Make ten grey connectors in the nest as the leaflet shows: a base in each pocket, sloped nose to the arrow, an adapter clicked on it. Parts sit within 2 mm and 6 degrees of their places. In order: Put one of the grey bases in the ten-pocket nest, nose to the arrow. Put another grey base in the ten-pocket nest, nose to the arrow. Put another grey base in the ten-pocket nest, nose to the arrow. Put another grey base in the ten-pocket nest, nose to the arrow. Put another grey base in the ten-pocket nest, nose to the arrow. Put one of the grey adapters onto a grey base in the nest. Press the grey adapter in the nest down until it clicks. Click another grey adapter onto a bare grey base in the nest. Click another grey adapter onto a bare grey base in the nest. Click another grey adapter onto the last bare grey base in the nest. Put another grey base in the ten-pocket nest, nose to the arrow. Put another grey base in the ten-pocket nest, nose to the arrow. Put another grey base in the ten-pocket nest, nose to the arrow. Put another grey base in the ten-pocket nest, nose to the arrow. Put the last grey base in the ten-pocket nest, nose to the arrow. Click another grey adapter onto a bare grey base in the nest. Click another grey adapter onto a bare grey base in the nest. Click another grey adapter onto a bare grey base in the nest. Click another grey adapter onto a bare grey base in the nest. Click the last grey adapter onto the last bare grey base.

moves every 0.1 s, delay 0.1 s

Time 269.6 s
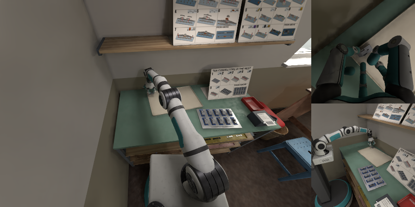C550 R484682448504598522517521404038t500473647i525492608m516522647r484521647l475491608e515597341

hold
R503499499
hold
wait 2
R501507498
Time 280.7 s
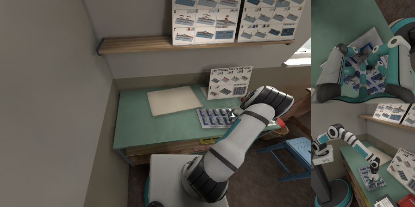C550 R661688365503600491400503496037t500474646i525492608m515522647r484522647l475491608e597571311

R503468497
R507463495
R511461492
R519463488
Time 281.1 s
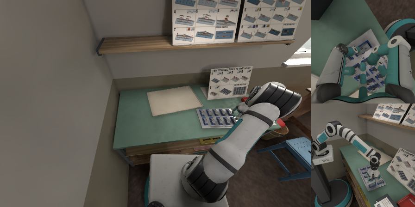C550 R663674364503600491400503496038t500473647i525492608m515522647r484522647l475491608e595565308

R525469485
R528481482
R527491483
R524496485
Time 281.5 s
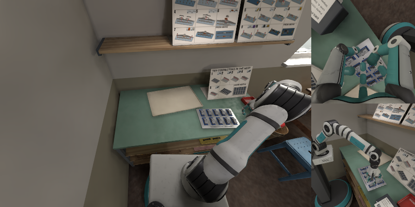C550 R673662358503600491400503496038t500473647i525492608m515522647r484522647l475491608e597564304

R519498488
R513499491500500500500
R508498494
hold
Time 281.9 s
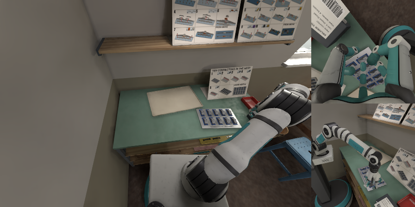C550 R682661354503600491400502496038t500473647i525492608m515522647r484522647l475491608e601567302

R500499498
hold
R499499499
hold
